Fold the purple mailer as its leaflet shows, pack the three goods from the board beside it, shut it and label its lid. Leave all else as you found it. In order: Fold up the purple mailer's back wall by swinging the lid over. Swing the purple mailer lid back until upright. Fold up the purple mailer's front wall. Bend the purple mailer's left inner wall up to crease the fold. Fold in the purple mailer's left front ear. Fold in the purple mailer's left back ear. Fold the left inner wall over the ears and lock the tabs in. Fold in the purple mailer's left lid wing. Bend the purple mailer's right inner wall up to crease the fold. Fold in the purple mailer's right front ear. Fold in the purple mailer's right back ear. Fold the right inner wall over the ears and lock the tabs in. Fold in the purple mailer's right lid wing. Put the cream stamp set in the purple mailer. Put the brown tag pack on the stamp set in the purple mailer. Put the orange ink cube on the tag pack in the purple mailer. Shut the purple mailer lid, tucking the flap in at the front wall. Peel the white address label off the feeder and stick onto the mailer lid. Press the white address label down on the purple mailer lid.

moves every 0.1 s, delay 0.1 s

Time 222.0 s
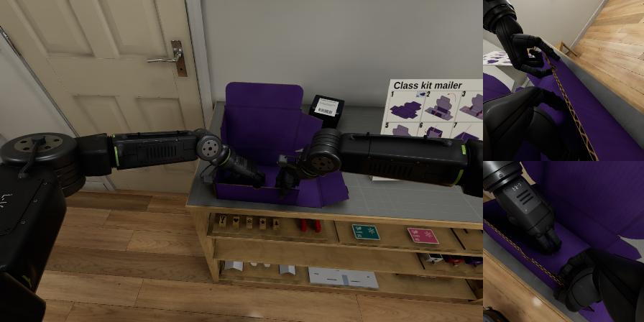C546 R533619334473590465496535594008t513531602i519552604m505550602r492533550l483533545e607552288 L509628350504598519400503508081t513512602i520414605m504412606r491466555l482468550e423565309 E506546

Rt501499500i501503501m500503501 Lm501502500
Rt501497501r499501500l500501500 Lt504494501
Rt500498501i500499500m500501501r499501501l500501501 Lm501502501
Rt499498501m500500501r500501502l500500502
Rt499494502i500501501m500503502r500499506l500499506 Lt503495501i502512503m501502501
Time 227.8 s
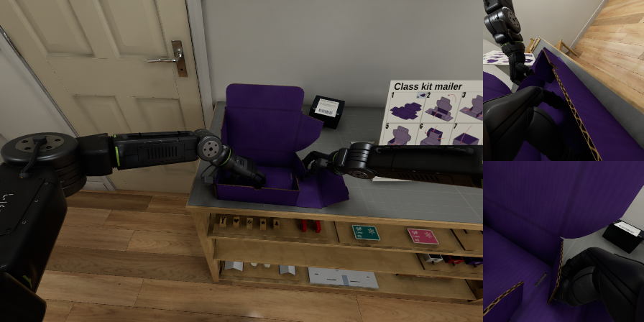C546 R554626357463593500499499600007t512528605i520549605m505548605r492534556l482533550e612547284 L509629350504598519400503508081t513511602i520414605m505410605r491466555l482468550e424565309 E506546

R463495502505512482500t500503499
R464499505508513483500e463507528 Li501511502
R466504507511512485500e459509528
R469509509513512486500 Li502510502
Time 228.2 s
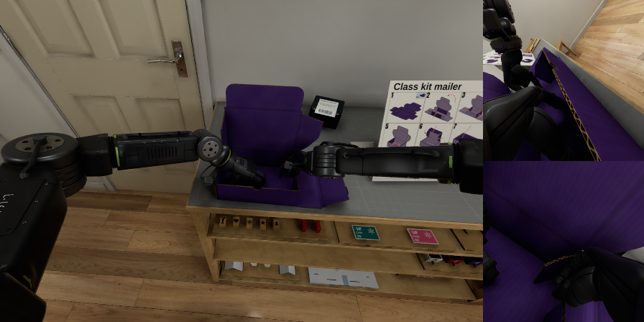C546 R544624357484598509512493599005t513530605i519547605m505548605r492534556l482533550e603549291 L509629350504598519400502508081t513511602i520414605m505410605r491466555l482468550e424565309 E506546

R471512512513511488500
R477512511510508491500 Li502511502
R486508508
Lt504496500
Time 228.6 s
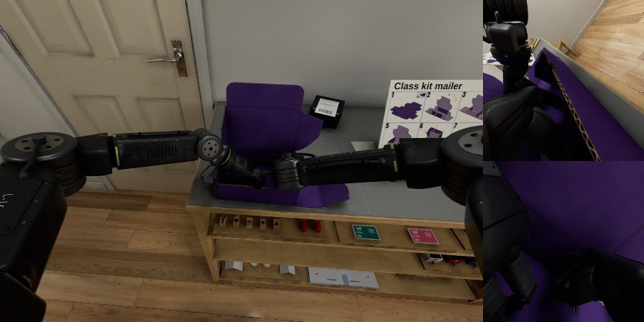C546 R535627361500597524522477595003t513531605i519547605m505546605r492534556l482533550e590554299 L509628350504598519400502508081t513511602i519414605m505410605r491466555l482468550e424565309 E506546

Rm501503501
Rm501504501
Rt502499500 Lt504496501m500501500
R505502499497498501500m501505501
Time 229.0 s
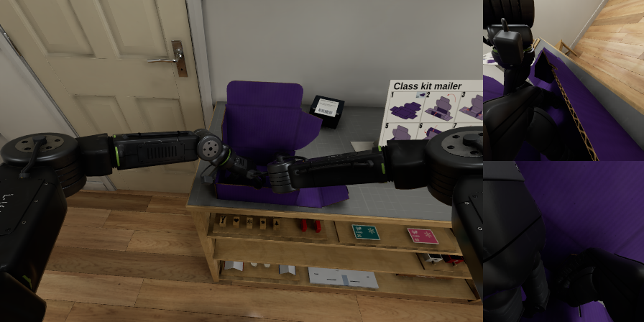C546 R534627362502596527523474594002t511532604i519547605m505545604r492534556l482533550e587555300 L509628350504598519400503508081t512511601i519414605m505410605r491466555l482468550e424565310 E506546

R514499493492493502500t502498501
R525493489489489505500m501505502e536482483 Lt504495502e502505500
R535485489487486509500e547477474 Li503511503
R541479490488484512500m500502501e551474467
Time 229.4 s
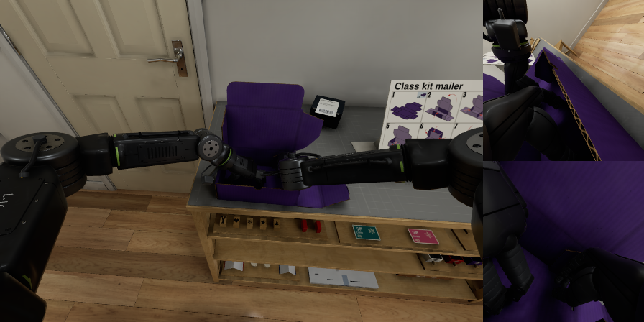C546 R538626359497598519517482597006t513530605i519547605m506550606r492534556l482533550e593553297 L509628350504598519400502508081t513511602i520414605m505410605r491466555l482468550e424565309 E506546

R544476493489484514500t499501500m499501500e549474463
R545474494491485516500m499499499e545479461 Li502511502
R545472495493486517500m499497499e541487460 Li502510502
R545472495494488517500m500497499e537494460 Lt504496501
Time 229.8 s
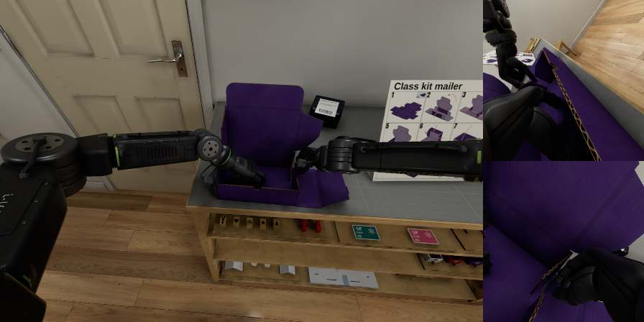C546 R552618356479598505501495600006t512531605i519547605m505550606r492534556l482533550e609545286 L509629350504598519400502508081t513511602i520414605m505411605r491466555l482468550e424565309 E506546

R544472495496489517500e534505460 Lt504496500
R536477497497491514500e525510469
R522485499499494509500
hold
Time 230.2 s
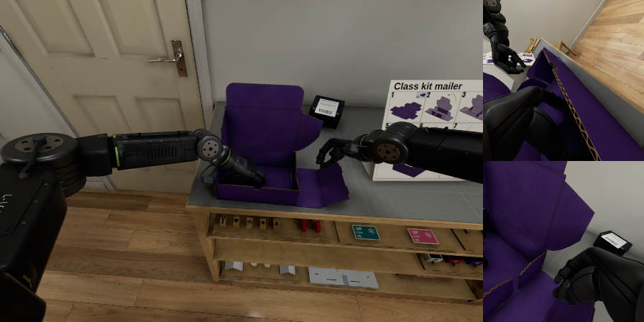C546 R565609354462592497489499599004t512531605i519547605m505548605r492534556l482533550e621545273 L509629350504598519400503508081t513511602i520414605m505411605r491466556l482468550e424565309 E506546

hold
Li502511502
hold
Lt504495501
hold
R498501500
Lt504495502
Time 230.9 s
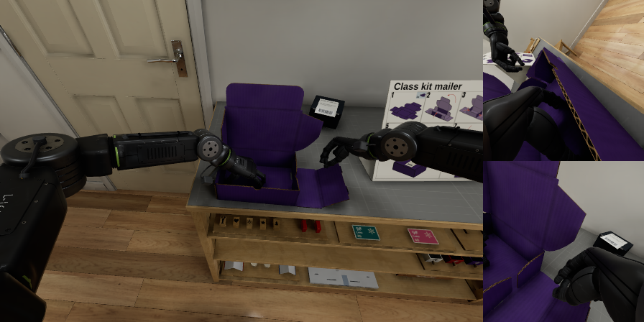C546 R567609354460592496487499599004t512531605i519547605m505548605r492534556l482533550e623546271 L509629350504598519400503508081t513511602i520413605m505410605r491466555l482468550e424565309 E506546

Lt504494502
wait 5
Lt504495501
hold
hold
hold
Lt503496501
hold
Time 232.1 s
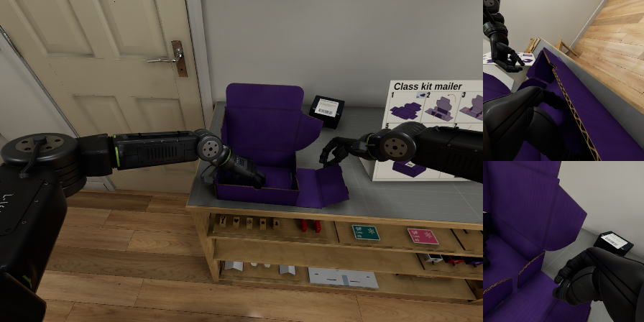C546 R566609353460592496487499599004t512531605i519547605m505548605r492534556l482533550e622546271 L509629350504598519400503508081t513511602i520414605m505411605r491466555l482468550e424565309 E506546

hold
hold
hold
hold
hold
Lt504496500
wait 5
Lt504495502
hold
Lt504494502
hold
hold
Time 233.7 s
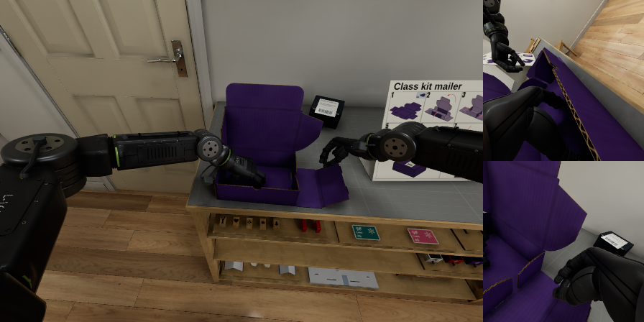C546 R566609353460592496487499599004t512531605i519547605m505548605r492534556l482533550e622546271 L509629350504598519400503508081t513511602i520414605m505411605r491466555l482468550e424565309 E506546

hold
hold
hold
hold
Lt504495501
hold
hold
Lt503496501
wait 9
R512500495500499502500t500499499i501502500m500501500
R526500489500498504500t500493499i501508500m500507500
R542502482500497507500t500490500i500510500m500509500
R550504478501496508500
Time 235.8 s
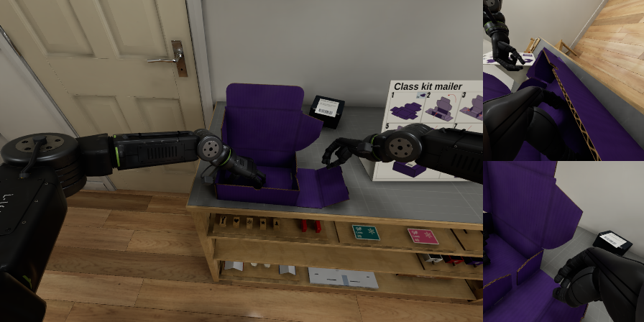C546 R570609352459591495486499599008t512529604i520550605m505550605r492534556l482533550e625547268 L509629350504598519400502508081t513511602i520414605m505411605r491466555l482468550e424565309 E506546

R551508477501496509500m500504500 Lt504496500
R546512479501496508500i500501500
R534516484500497506500
R520521489500498504500
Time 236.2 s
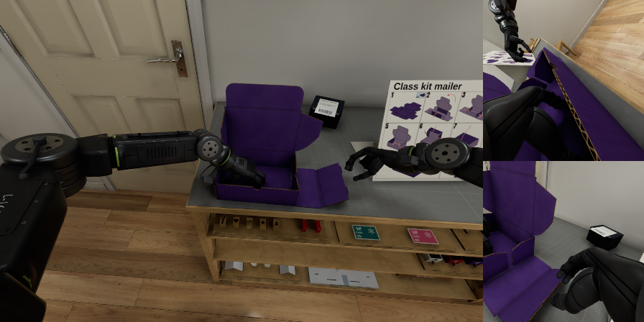C546 R586611345450587494482496598024t512521605i520558605m505557605r492534556l482533550e631555256 L509629350504598519400503508081t513511602i520414605m505411605r491466555l482468550e424565309 E506546

R504528495
R491533499
R480533502e494509515 Lt504495502
R474528503
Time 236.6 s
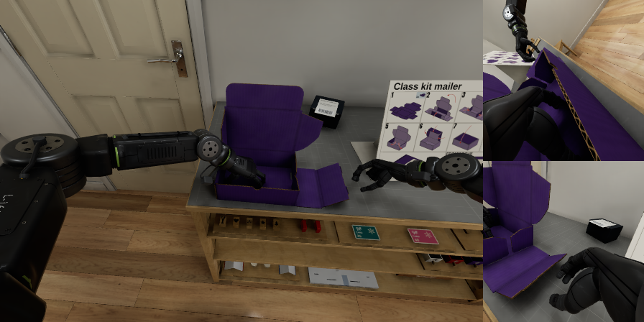C546 R590619342447585494481495598024t512521605i520558605m505558605r492534556l482533550e631559254 L509629350504598519400503508081t513511601i520414605m505411605r491466555l482468550e424565309 E506546

R470519504501499500500 Lt504494502
R467511504502498500500
R466505504504497500500
R468500504505496500500
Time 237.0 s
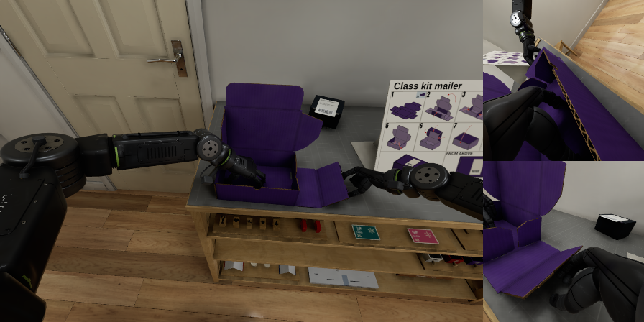C546 R581627343447585494480495598024t512521605i520558605m505558605r492534556l482533550e629561259 L509628350504598519400503508081t513511602i520414605m505411605r491466555l482468550e424565309 E506546

R475492503509492500500
R483483503512488500500
R487477502514484500500
R487476503514482500500 Lt504495501
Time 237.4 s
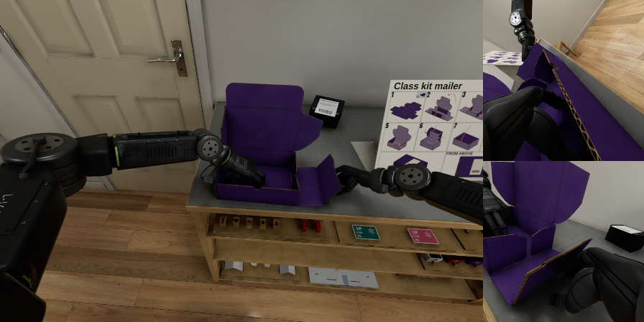C546 R572625344448585497472486595024t512521605i519557605m505558605r492534556l482533550e628563261 L509628350504598519400503508081t513511602i520414605m505411605r491466555l482468550e424565309 E506546

R485478503514482499500
R482480504515482499500
R481483504515482500500i501501501
R479485505514482500500e493508511 Lt503496501
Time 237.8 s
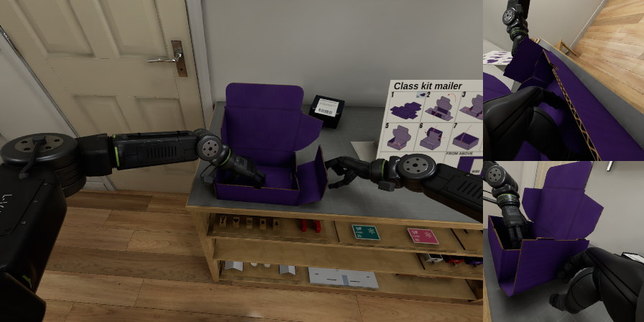C546 R567617345449586501453471583023t512521605i519556605m505558605r492534556l482533550e627566261 L509628350504598519400503508081t513511602i520414605m505411605r491466555l482468550e424565309 E506546

R479488505514482499500e492507513
R478489505513482499500i501503500
R479490505512483499500
R481490504510485499500i501504500
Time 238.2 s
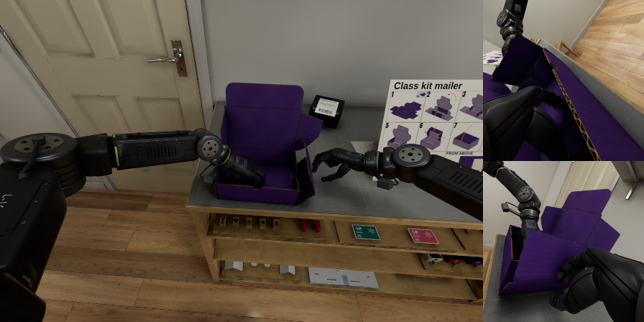C546 R561612347449586505437459565023t512521605i520556605m505558605r492534556l482533550e625568264 L509628350504598519400503508081t513511602i520414605m505411605r491466555l482468550e424565309 E506546

R483490505509486499500
R483490505508487499500
R484496505508486499500i501503501
R485503504508486499500
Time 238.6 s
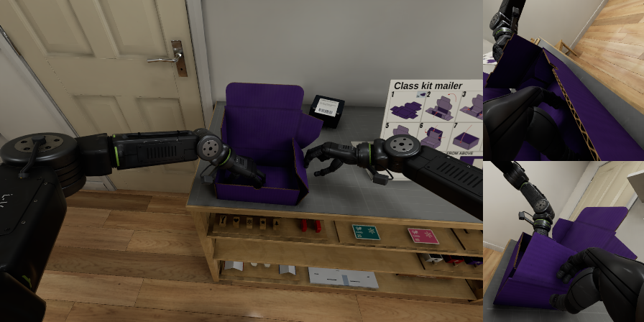C546 R555608348449586505426453548024t512521605i520557605m505558605r492534556l482533550e621570269 L509628350504598519400503508081t513511602i520414605m505411605r491466555l482468550e424565309 E506546

R487510504508485499500
R489514504509485498500
R491517504510485495500i500499500
R492519503511487492500i499498500e487503514
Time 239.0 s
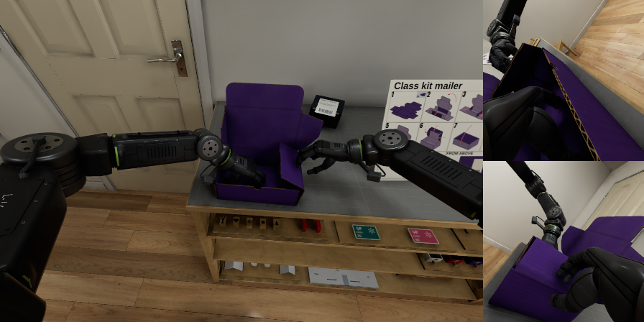C546 R551610349449586505419450530026t512521605i521561606m505558605r492534556l482533550e617573275 L509628350504598519400503508081t513511602i520414605m505411605r491466555l482468550e424565309 E506546

R492521503511491490500i499498500
R493522502511495488500i499498499m499495500
R494521501511498485500i499497499m499495500
R496519500512501483500i499496499m500494500
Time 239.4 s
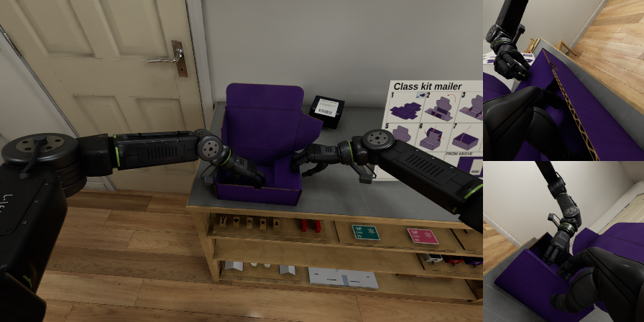C546 R548615351456589511412455512027t512521605i520561606m505561605r492534556l482533550e613574278 L509629350504598519400503508081t512511602i520414605m505411605r491466555l482468550e424565309 E506546

R497518499513503483500i499494500
R497515499513503484500i499494499m500493499
R498511499509502488500i500495499
R498510498504501493500i500495499
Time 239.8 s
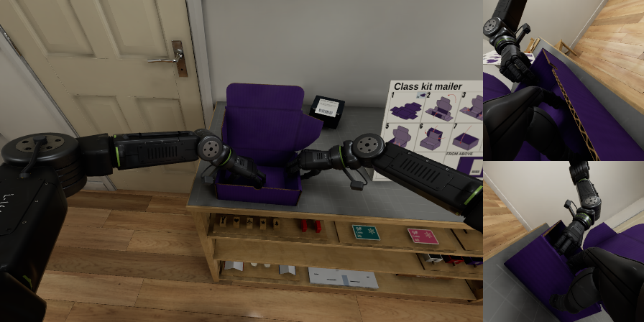C546 R547620351473593525405470508025t512521605i520559606m505558606r492534555l482533550e615572277 L509629350504598519400502508081t512511602i519414605m505411605r491466556l482468550e424565310 E506546

hold
Rm500495498
Rr499500503
hold
Rr500500504
Rm500496499
Rr500500505
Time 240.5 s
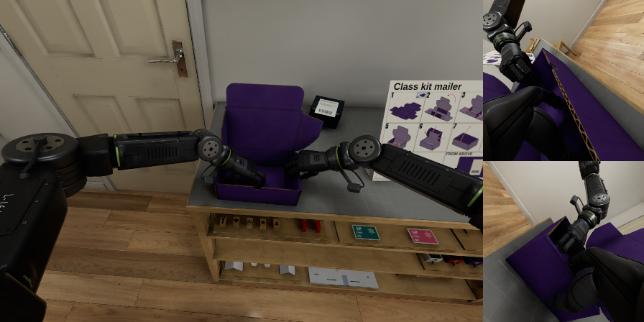C546 R547620351478593530404475508024t512521605i520558605m505557605r492534553l482533550e616571277 L509629350504598519400502508081t512511602i519414605m505411605r491466555l482468550e424565310 E506546

Rt500503500i500497500m500497499r500500504
Rt500506500i500499500m500499500r500500503
Ri500499500r500500502
R500508499t500506500m500499500
Rt500505500
Rt500505500
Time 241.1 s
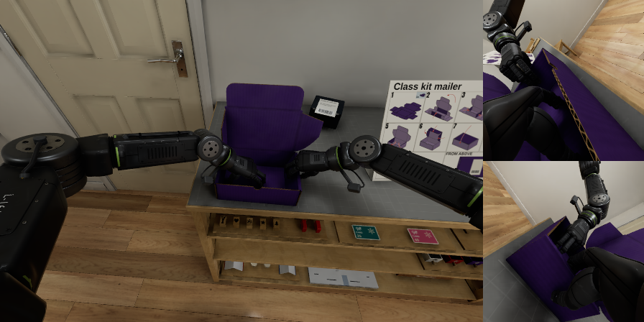C546 R547620351478593530404475508019t512527605i520559606m505558606r492534553l482533550e616570277 L509629350504598519400502508081t512511602i519414605m505411605r491466555l482468550e424565310 E506546

Rt501504499i499496499m500497499
Rt502517493i499489497m499490496r500500501l500500499
Rt504529485i498483494m499484493r500501498l501500498
Rt505533481i498480493m499481492
Rm500482492r500500498l501500498 Li503511503
Rr500500498l500500498
Rl500500498 Lt504496500i503511502
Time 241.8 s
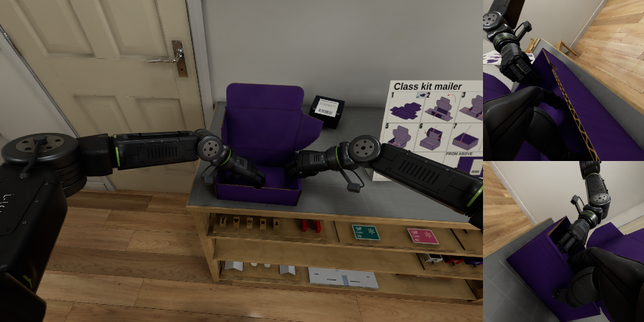C546 R547620351479593530403475508013t512530604i521557605m505556605r492535551l483533548e616570277 L509629350504598519400502508081t512511602i520414605m505411605r491466555l482468550e424565310 E506546

R501505499r500500498l500500498
R501503499 Li503510502
R501501499r500500498l500501498
R500498498 Li503511502
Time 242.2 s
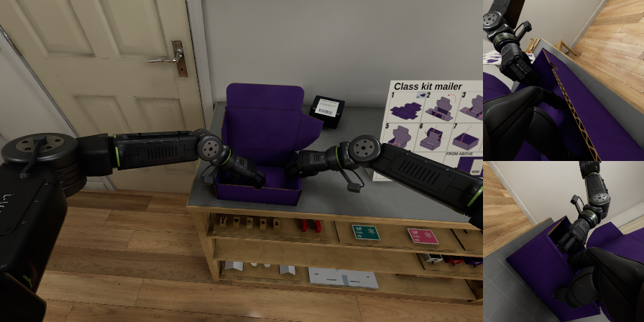C546 R547620351479593529403475508013t513530604i521557605m507556605r492536549l482533546e616570277 L509629350504598519400502508081t513511602i520413605m505410605r491466555l482468550e424565309 E506546

R500496498 Li502512502
R500495498
R500494499m497483493r499501499l500501499 Lt503495502
Li501512503
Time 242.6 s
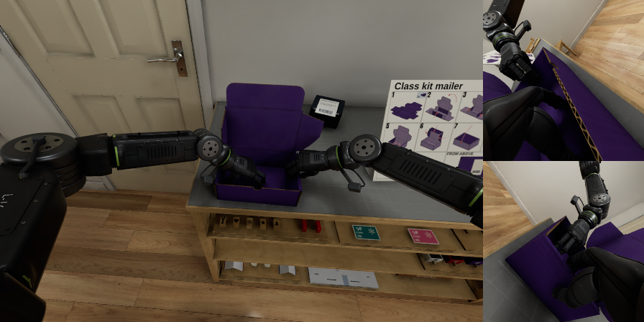C546 R547620350479593529403476508013t513530604i521556605m507556605r492536548l482534544e616570276 L509628350504598519400503508081t513511602i521413605m505410605r491466555l482468550e424565309 E506546

hold
hold
hold
R501496500 Li501511502
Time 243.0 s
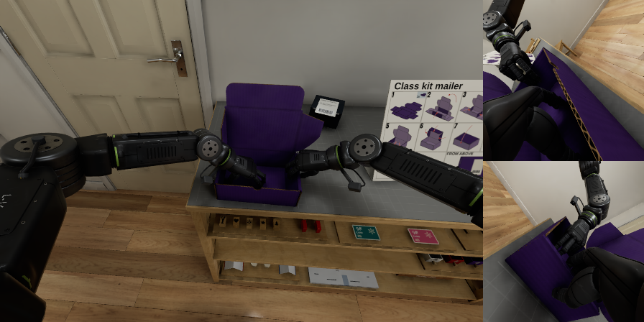C546 R546619350479593529403476508013t513530604i521556605m504555605r491537547l482535543e616570276 L509628350504598519400503508081t513511602i521414605m505411605r491466555l482468550e424565309 E506546

Lt503495501i500511502
hold
Lt503496501
Lt504497500
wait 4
R501494500e501494501
R501493500 Lt503496501
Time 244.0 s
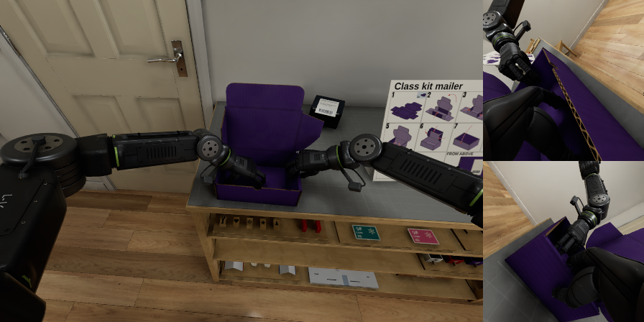C546 R547619350479593529403476508013t514530604i521556605m504555605r491537547l482535543e616570276 L509628350504598519400503508081t513511602i520413605m505411605r491466556l482468550e424565309 E506546

R501492500t503533481
R501493499
Li500512503m501500500
Rt503534481i496483493m501484492
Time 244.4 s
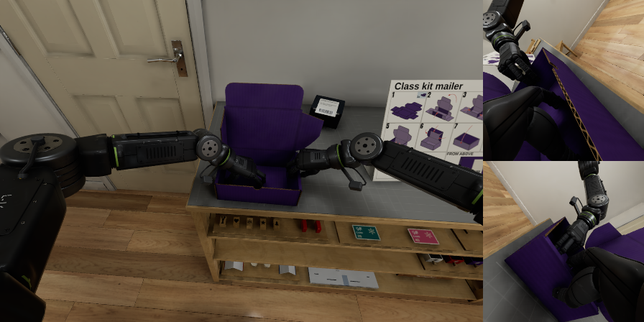C546 R547619350479593529403476508010t513531604i521554605m504554605r491537547l482535543e616568277 L509628350505598519400503508081t513510602i520413605m505410605r491466555l482468550e424565309 E506546

hold
Ri498487495 Li500511502
Rm498488494
Ri498487495
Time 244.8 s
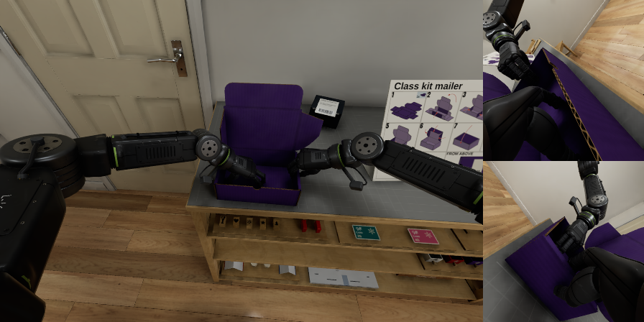C546 R547618350479593529403476508004t513534603i519550604m507550604r491537547l482535543e616568277 L509628350505598519400504508081t513510602i520413605m505410605r491466555l482468550e423565309 E506546

Rt503532481
hold
R498497500t502528485i498489496m498489495
R498500500t502525487i499491496m498491495
R498503500t501523489i499492497m498492496
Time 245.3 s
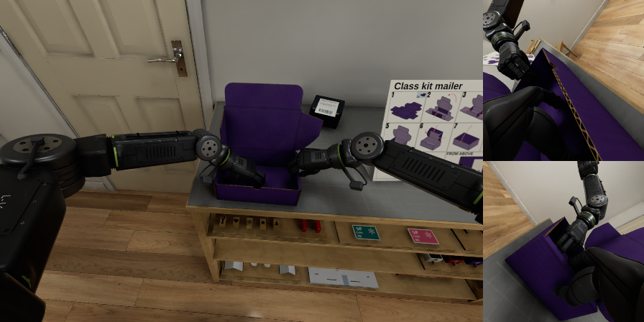C546 R547618350479593529403476508004t513533604i519550604m507550605r491537547l482535543e616568277 L509628350505598519400503508081t513511602i520413605m506410605r491466555l482468550e423565309 E506546

R499505499t501522489i499493497
R499506499t501521490i499494498m499493497 Lt504496501
R498508499t501521491 Lm499500500
R498510500t501520492m500493497
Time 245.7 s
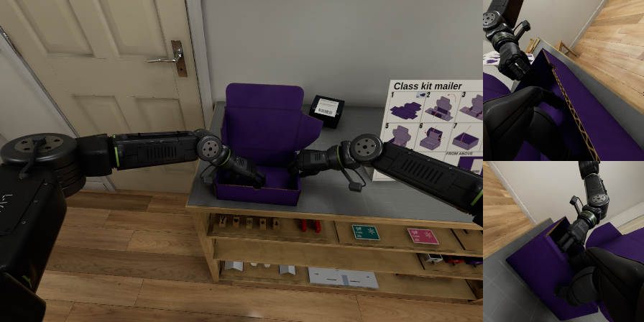C546 R547620351479593529403475508004t512533603i520550604m505551605r491537547l482535543e616569277 L509629350504598519400502508081t512511602i519414605m506410605r491466555l482468550e424565309 E506546

R498512500t501519492
R498514500i499494498
R498517500
R498518500t503519491i499493497m499493496
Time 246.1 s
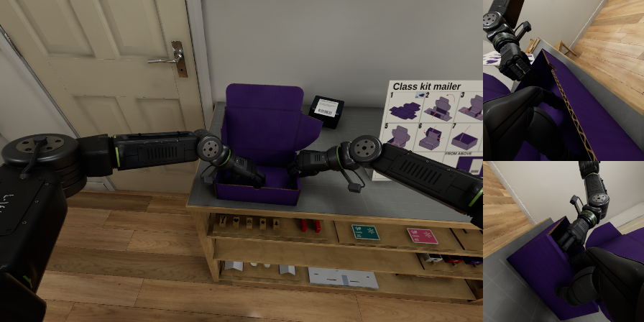C546 R547620351478593530404475508004t512534604i520550604m506551605r491537547l482535543e616570278 L509629350504598519400502508081t511511602i518414605m505410605r491466555l482468550e424565310 E506546

R498518500 Li502511503
hold
Rt503517493i499493498 Li503511502
hold
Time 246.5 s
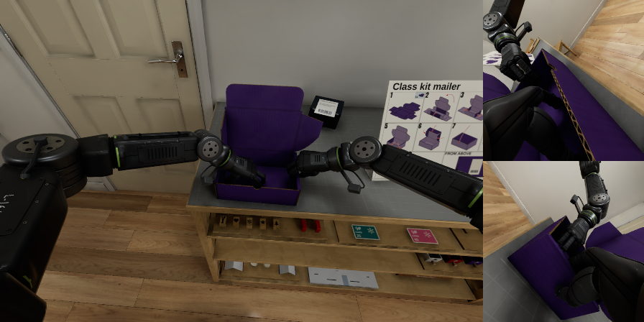C546 R547621352478593531404475508004t511534603i520551604m505552604r491537548l482535543e616571278 L509629351504598519400502508081t511511602i518414605m505410605r491466555l482468550e424565310 E506546

Li504510502
hold
Li504511502
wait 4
Li504512503
hold
hold
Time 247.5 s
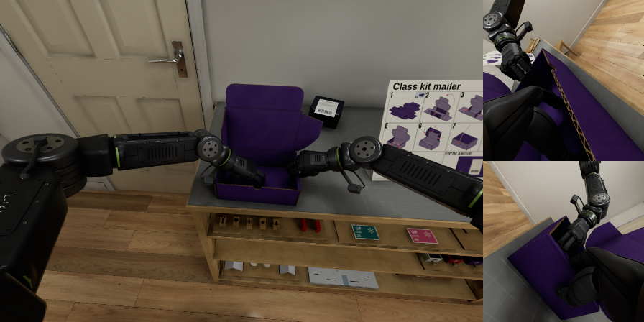C546 R547620352478593531404475508004t511534603i520551604m505552604r491537548l482535543e616571278 L509629351504598519400503507081t511511602i519414605m505410605r491466555l482468550e424565310 E506546

Li504511502
hold
hold
Li505511502
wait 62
R497511500t502511496i499496498m500495498
R498506500t500502500i500499500m500499500
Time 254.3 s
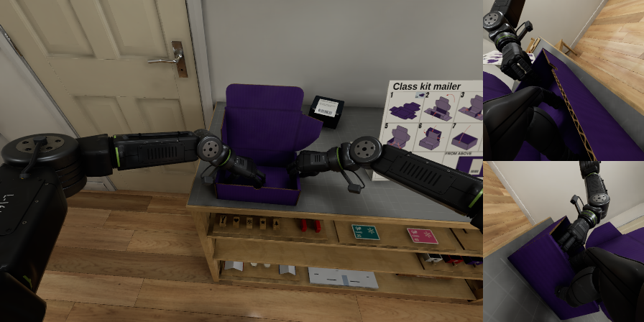C546 R547620352478593531404475508004t511534603i520551604m505552604r491537548l482535543e616570277 L509629351504598519400503507081t512511602i520414605m505410605r491466555l482468550e424565310 E506546

R497501500t500499500i500501500m500501500r500501500
R498498500t500499500i500502500m500502500r500500501
R498495500t500499499i500502500m500502500r500500501
R499491499t500499499i500503500m500503500
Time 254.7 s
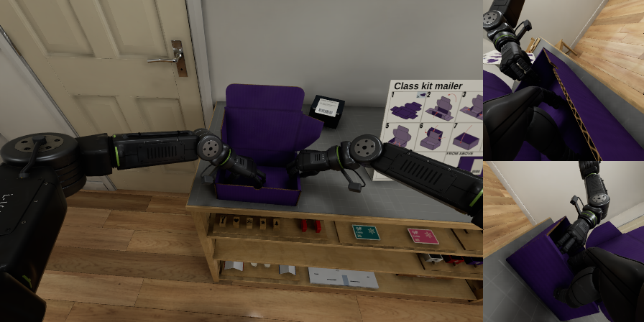C546 R547620351479593529403475508010t512530604i520552604m505553604r491537548l482535543e616570277 L509628350504598519400503507081t513511602i521414605m505410605r491466555l482468550e424565309 E506546

R499483499t500491500i500508501m500507501r500499501l500500501e503489500 Li502511502
R499474499t501483500i500513500m500512500r500498504l501498502e504484500
R500468500i500510500m500509500r500499503l500499504
R503467501499502501500t501492500i500504500r500498505l500499503 Li502512503
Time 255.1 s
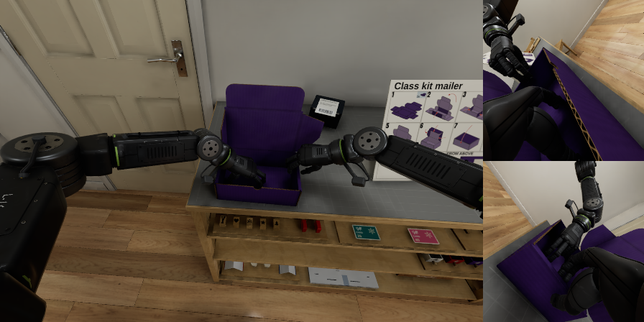C546 R547613350479593529403475508032t512518604i520563605m505563605r491535551l482533545e617566277 L509628350504598519400502507081t513511602i521413605m505410605r491466555l482468550e424565309 E506546

R512471502496505503500
R521477503494508505500l500500501
R531483505491512507500r500500501l501500501 Li501511502
R538488506489514509500i500501500r500500501l501500501
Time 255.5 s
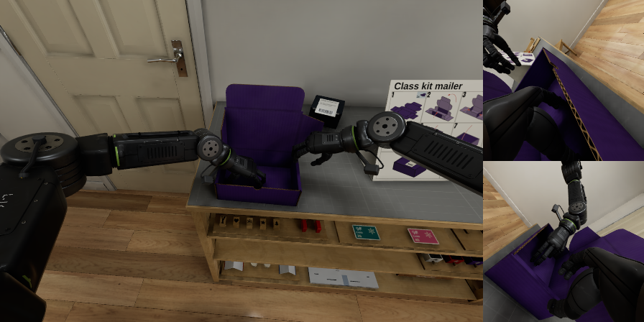C546 R551603351477594526405472515039t512514604i520565605m505566605r491534555l481533548e619562275 L509628350504598519400502507081t513511602i521414605m505410605r491466555l482468550e424565309 E506546

R541493507488516510500l501500501e510498486
R542495508487516510500l500500501e508499488
R539497511487517510500l500500502e505498493
R536498514487516509500
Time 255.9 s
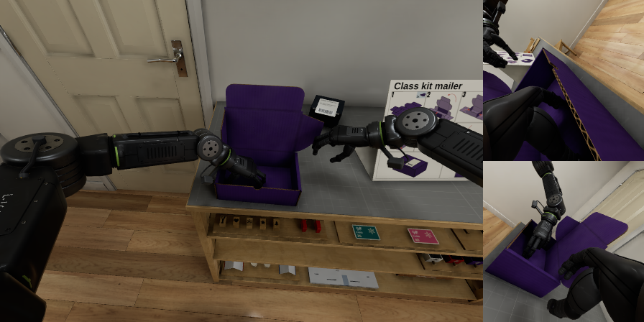C546 R565600353470594518414466537039t512514604i520566605m505566605r491534555l482533549e623561270 L509628350504598519400502508081t513511602i520413605m505410605r491466555l482468550e424565309 E506546

R532500519487516509500
R527501524486516508500
R520502531485516508500
R513503537485515508500
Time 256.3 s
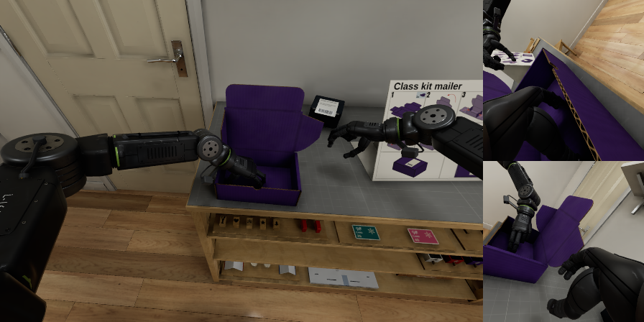C546 R576600359463592509426464557039t512514604i520566605m505566605r491534555l482533550e622562271 L509629350504598519400502508081t513511602i520414605m505410605r491466555l482468550e424565309 E506546

R506504543485514508500
R499505544486513507500
R490505539489511505500 Li501511502
R483504529492509503500
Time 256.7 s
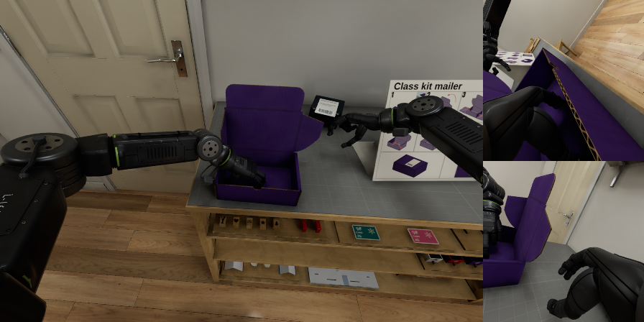C546 R578601373454589499440470574039t512514604i520566605m505566605r491534555l482533550e612563283 L509629350504598519400502508081t513511602i520414605m505410605r491466556l482468550e424565309 E506546

R477502512497505501500e490497509
R474500496502502500500
R473499476507499499500 Li501512503
R474498460512497499500
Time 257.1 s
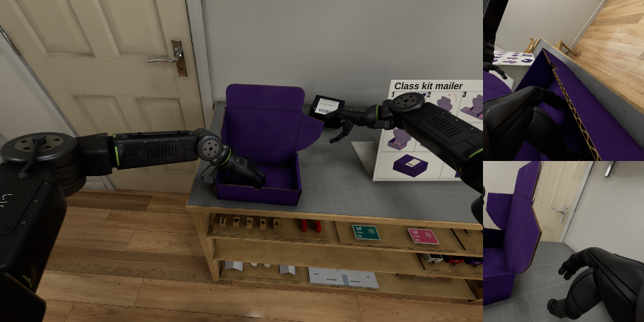C546 R570601376453588499445471578039t512514604i520566605m505566605r491534555l482533550e607562288 L509628350504598519400502508081t513511602i520413605m505410605r491466555l482468550e424565309 E506546

R478497452515493497500 Li501511502
R482497453517491495500 Li501511502
R481498461517489493500e522498471
R477500468517488492500
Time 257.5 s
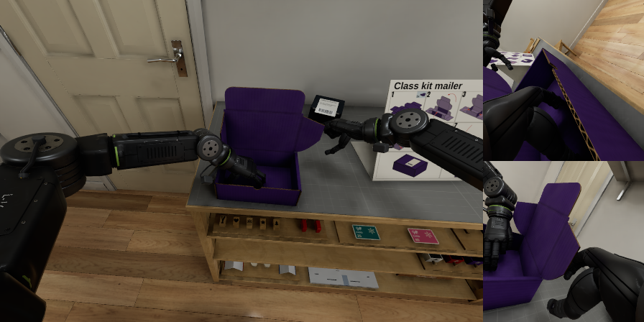C546 R563600362456589512438461568039t512514604i519566605m505566605r491534555l482533550e619563274 L509628350504598519400502508081t512511602i520414605m505410605r491466555l482468550e424565309 E506546

R473501475517488491500
R472501481517488491500t500500501
R473501489517490491500i502500501
R473502496518491491500
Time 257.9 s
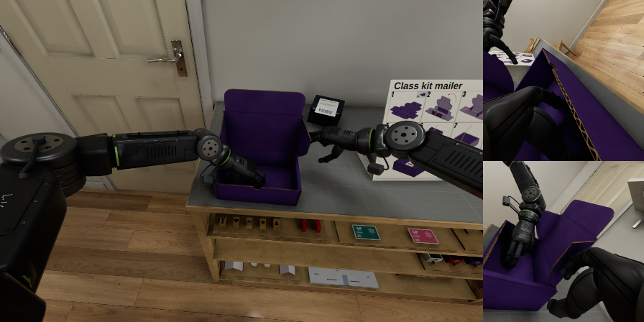C546 R555600354464590525426456551039t512513604i519565605m505566605r491534555l482533550e623562269 L509628350504598519400502508081t512511602i520414605m505410605r491466555l482468550e424565309 E506546

R473502504518493490500i502501500
R474502510518494488500
R474500518517496487500i500501500m500502501e487488521
R475500524517497487500i499500500m500503501e483487525
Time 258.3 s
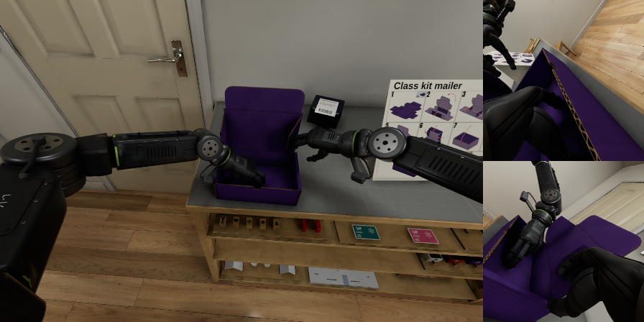C546 R547601355472587541417456535038t512513605i521565605m505563604r491534555l482533550e622562271 L509628350504598519400502508081t512511602i520414605m505410605r491466555l482468550e424565309 E506546

R479499528513497489500i499500500m500504501e480489527
R484500528509497491500
R491500521505498495500m501504501
hold
